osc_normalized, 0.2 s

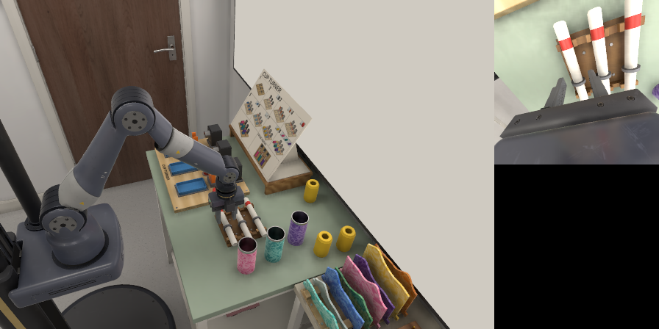R 525 -32 61, 0 0 -100, 100 0 0, 45. Base. Camera 260 -776 977, 31 70 -65, 93 -37 5

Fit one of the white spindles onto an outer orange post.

[-0.003, 0.005, -0.133, 0.006, 0.003, -0.007, 0.18, 0.000, 0.000, 0.000]
